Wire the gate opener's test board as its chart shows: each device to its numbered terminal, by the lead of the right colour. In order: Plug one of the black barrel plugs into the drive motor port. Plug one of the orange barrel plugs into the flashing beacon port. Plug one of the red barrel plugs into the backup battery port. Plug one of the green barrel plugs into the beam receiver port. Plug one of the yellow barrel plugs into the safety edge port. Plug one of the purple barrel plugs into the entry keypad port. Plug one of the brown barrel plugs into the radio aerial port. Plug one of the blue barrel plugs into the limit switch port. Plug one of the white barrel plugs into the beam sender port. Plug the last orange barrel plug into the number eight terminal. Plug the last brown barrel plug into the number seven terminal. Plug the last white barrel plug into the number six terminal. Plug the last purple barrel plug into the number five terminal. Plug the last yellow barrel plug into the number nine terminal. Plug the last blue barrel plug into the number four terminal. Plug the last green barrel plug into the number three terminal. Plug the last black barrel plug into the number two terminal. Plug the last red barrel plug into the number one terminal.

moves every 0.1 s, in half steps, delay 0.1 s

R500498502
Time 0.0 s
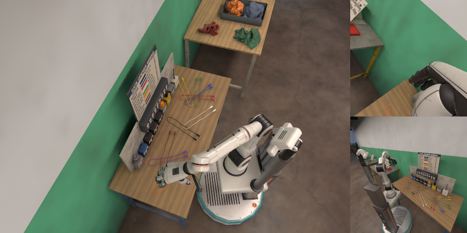C560 R484837333500600500400500494136t521485675i530648677m506649678r482650673l460647646e600793398

Ri499500500m500498500
R502500502i497500500m500473498r500485502l500497502
Ri494500500m501437479r501441491l502469509
Ri493500499m502423446r502416458l509424494
Rm503445439r503430424l510414454
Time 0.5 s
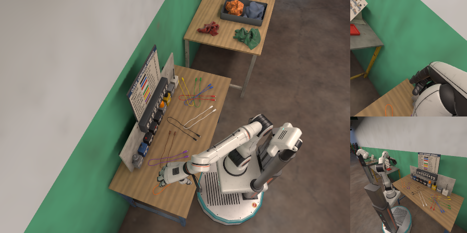C560 R484837333500600500400500494118t521485675i525648677m506600666r483608670l462626654e600793398

Rm502477457r501468434l506445436
Rm501495484r501494466l501486452
Rm500498491r501500492l500501478
Rm500500493r501500497l501500494
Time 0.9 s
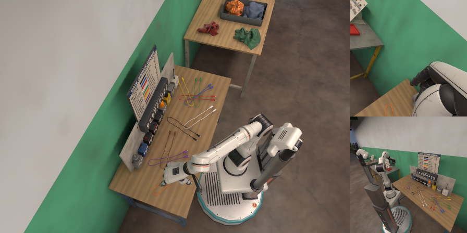C560 R484837333500600500400500494097t521484675i522643678m509562612r485556596l469554591e600793398

R500504502l501500497
R500518502r500501499l501501498e500518500
R500534502l501501498e500536500
R502546502e502544500
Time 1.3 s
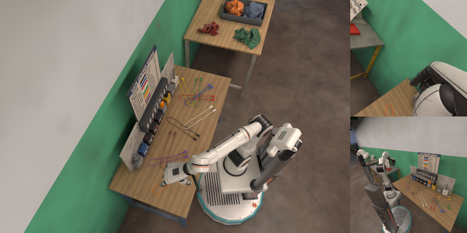C560 R484840333500600500400500494097t521484675i522643678m509562605r486557594l470555586e600794398

R502548502l500500499e502540500
R500544502e500540500
R500538502e500540500
R502534502e500540500
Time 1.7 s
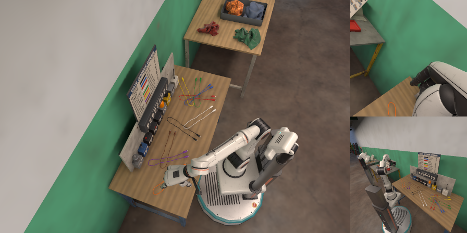C560 R484850333500600500400500494097t521484675i522643678m509562605r486557594l469555585e600804398

R502524502e498538500
hold
hold
R500500502
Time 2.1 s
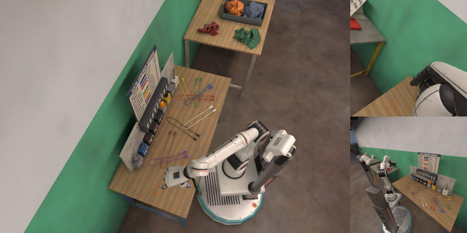C560 R484854333500600500400500494097t521484675i522643678m509562605r486557594l469555585e600811398

hold
hold
R493498505500502502500t500504501i500498500
R480496508t500509501i500492500
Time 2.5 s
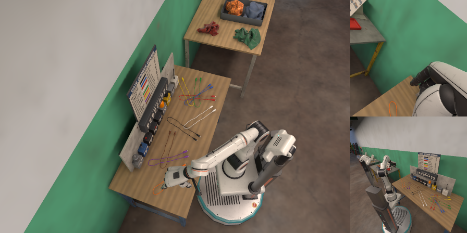C560 R483854333500600500400500494097t521484675i522643678m509562605r486557594l469555585e600811398

R456504505505502507500t500514501i500492500
R434514503507502514500t500513501i500493499
R413524505511500518500t500512500i500492499
R401528515513498525500t499512500i499490500
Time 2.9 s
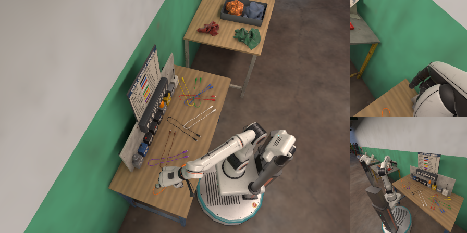C560 R472856334493600504400493496076t522500677i522632678m509562605r486557594l469555585e596810395

R403538536516496530500t500511500i500489500
R417544557518494534500t500511500i500489500
R439546580518492534500t500510500i500490499
R456548595516490532500t500509498i499489491
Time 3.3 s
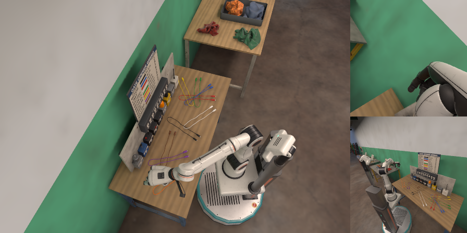C560 R450865344473595516404474490054t521514677i522618678m509562605r486557594l469555585e590809391

R473550605513488527500t500508493i500488483
R484550611512488521500t500509486i502488481
R494548611509490516500t501508485i503490488
R501546608508492512500t500503492i502490495
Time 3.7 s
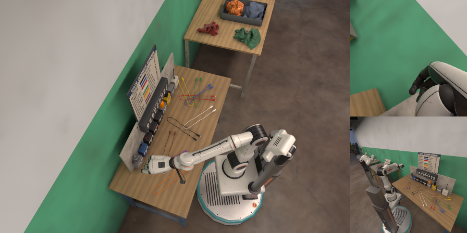C560 R443875367456587522411460479033t522527666i523601659m509562605r486557594l469555585e597810392

R506548611507494507500t501506491i501492499
R510546614505494503500t502510493
R515542609502494498500t502511495
R517536597501496496500t501508498
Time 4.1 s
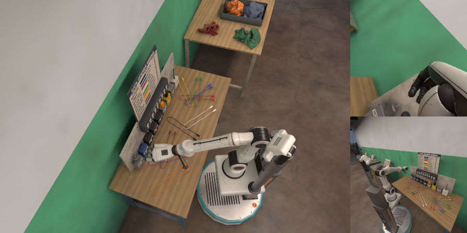C560 R444886392451584523414457471020t523536655i524592657m509562605r486557594l469555585e601810389

R522538594500496492500t500499500i501495498m500500499r500500499l501500499
R528546604498496489500t500501500i500499500m500500501r500499500l501500500
R535550611496494487500t500501499i500497498m500501500r500500499l501500499
R547552613493494482500t500501500i499502501m500500501r500500501l500501500
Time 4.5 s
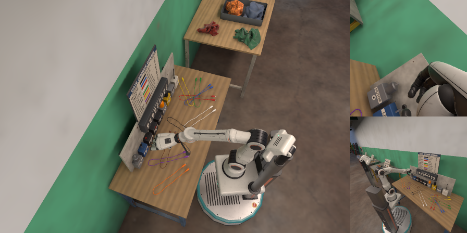C560 R450895413455587519413462468015t524540655i525590656m509561605r486557594l470555585e597810385

R558554608490492478500t501502500i500501500l500501500
R570554600487490475500m500500501
R582556592486488471500t500501500
R591556577484486466500l500499500
